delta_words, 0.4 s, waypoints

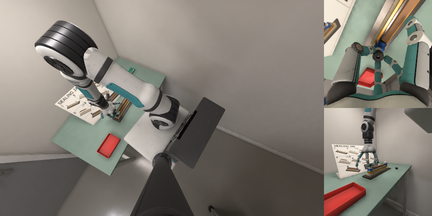R -387 829 281, 0 100 0, 67 0 -74, 31, tips 0 -23 146, 89 -29 145, 14 20 146, -14 19 146, -89 -29 145. Base. Camera 927, 0 93 36, 100 0 0

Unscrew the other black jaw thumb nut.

R right 0 cw 49 open 4t500498500i516495491m501501500r499502500l484495491 B500500500
